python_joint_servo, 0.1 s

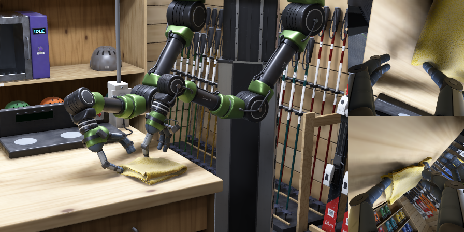R joints 20 35 71 32 -97 -162, 617 -282 938, -33 68 -65, -84 11 54, 65, tips 0 -42 145, 12 41 146, -12 41 146. L joints -45 31 84 -6 -83 -152, 497 -218 931, -19 -12 -98, 93 -33 -14, 69, tips 0 45 146, 12 -41 147, -12 -41 147. Torso joints 608. Camera 2268 364 1561, -93 -27 -26, -28 96 0
right.servo_j([0.357, 0.609, 1.246, 0.554, -1.698, -2.831])
right.gripper.move(0.065)
right.move_thumb(0.000, -0.042, 0.145)
right.move_index(0.012, 0.041, 0.146)
right.move_middle(-0.012, 0.041, 0.146)
left.servo_j([-0.782, 0.539, 1.474, -0.108, -1.441, -2.645])
left.gripper.move(0.069)
left.move_thumb(0.000, 0.045, 0.146)
left.move_index(0.012, -0.041, 0.147)
left.move_middle(-0.012, -0.041, 0.147)
torso.move(0.608)

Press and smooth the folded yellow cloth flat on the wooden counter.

right.servo_j([0.356, 0.610, 1.243, 0.549, -1.702, -2.828])
right.gripper.move(0.067)
right.move_thumb(0.000, -0.044, 0.146)
left.servo_j([-0.733, 0.567, 1.504, -0.067, -1.506, -2.667])
left.gripper.move(0.070)
left.move_thumb(0.000, 0.046, 0.146)
